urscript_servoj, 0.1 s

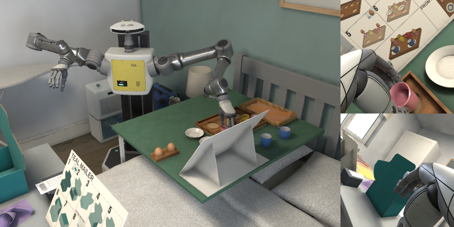R joints 144 109 -117 144 -128 61 -102, 497 -302 262, 58 -1 -81, 81 -2 58, 69, tips 12 8 134, 25 94 136, 7 93 135, -11 94 131. L joints 58 111 -79 119 59 -46 75, 525 609 62, 0 0 -100, -86 -51 0, 37, tips 14 -22 134, 26 -77 135, 7 -76 135, -11 -46 60. Torso joints 555. Base. Camera 2108 469 978, -88 -9 -47, -9 100 -1
servoj([2.5115, 1.8952, -2.0489, 2.5126, -2.2378, 1.0624, -1.7760]) # right
rq_move(85) # right
set_thumb([0.012, 0.008, 0.134]) # right
set_index([0.025, 0.094, 0.136]) # right
set_middle([0.007, 0.093, 0.135]) # right
set_ring([-0.011, 0.094, 0.131]) # right
servoj([1.0194, 1.9399, -1.3767, 2.0800, 1.0222, -0.8083, 1.3041]) # left
rq_move(163) # left
set_thumb([0.014, -0.022, 0.134]) # left
set_index([0.026, -0.077, 0.135]) # left
set_middle([0.007, -0.076, 0.135]) # left
set_ring([-0.011, -0.046, 0.060]) # left
set_torso([0.555])
set_base([0.000, 0.000, 0.0000])

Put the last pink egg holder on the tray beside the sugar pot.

set_thumb([0.012, 0.009, 0.134]) # right
set_middle([0.007, 0.094, 0.136]) # right
servoj([1.0175, 1.9391, -1.3776, 2.0826, 1.0166, -0.8082, 1.3100]) # left
rq_move(200) # left
set_thumb([0.014, -0.033, 0.133]) # left
set_index([0.025, -0.071, 0.134]) # left
set_middle([0.007, -0.071, 0.134]) # left
set_base([0.000, 0.000, -0.0004])
